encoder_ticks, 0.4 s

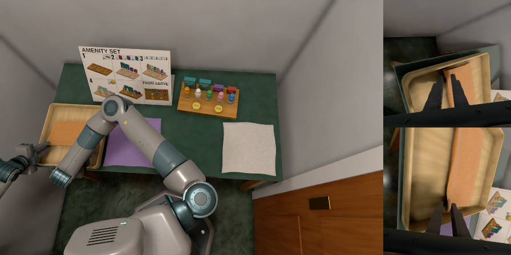R joints 91 -9 -110 101 -116 102 56, 551 74 40, 53 -35 -78, 65 -43 63, 20. L joints 68 59 -80 111 -119 49 114, 672 259 40, 52 -35 -78, 64 -43 63, 20. Torso joints 630. Base. Camera 53 -192 1161, 29 -17 -94, -50 -86 0
3085,1949,791,3199,732,3208,2682,20,2821,2722,1136,3317,693,2603,3348,20,630,0,0,2048

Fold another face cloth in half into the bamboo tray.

3137,1967,843,3218,830,3168,2669,20,2894,2725,1138,3335,791,2729,3327,20,631,0,0,2048
